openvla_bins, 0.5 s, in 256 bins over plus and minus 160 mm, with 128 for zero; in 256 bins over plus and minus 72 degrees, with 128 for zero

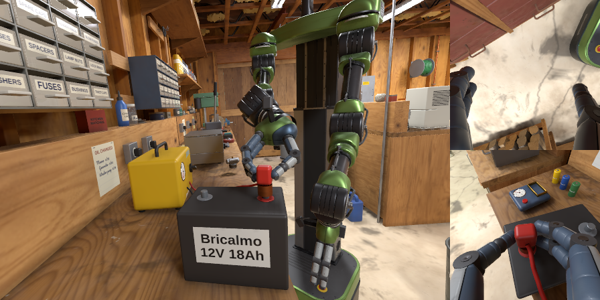R 75 40 400, -31 71 -63, -91 -3 41, 21, tips 0 -18 144, 12 20 146, -12 20 146. L 281 326 617, -2 98 21, 54 -17 82, 126, tips 0 75 145, 12 -74 147, -12 -74 147. Camera 1194, -7 -98 -19

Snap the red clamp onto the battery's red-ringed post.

129 139 130 128 128 128 14 128 128 129 128 128 127 128 127 127 128 128 128 128 128 128 255 128 128 128 128 128 128 128 128 128
